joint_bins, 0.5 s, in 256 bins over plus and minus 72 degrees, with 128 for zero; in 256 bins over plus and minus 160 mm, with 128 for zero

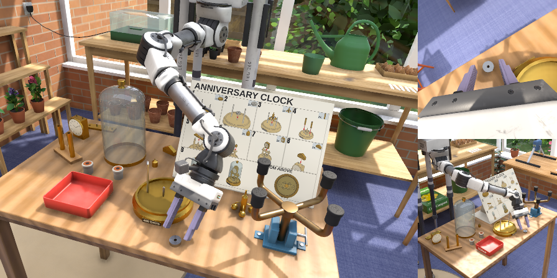R joints 19 90 -113 76 51 -64 -86, 944 121 36, 61 -22 -76, -33 -94 0, 50. Torso joints 650. Base. Camera 1423 265 567, -85 -17 -50, -24 97 9

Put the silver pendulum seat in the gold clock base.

126 124 127 120 128 131 125 23 128 128 128 128
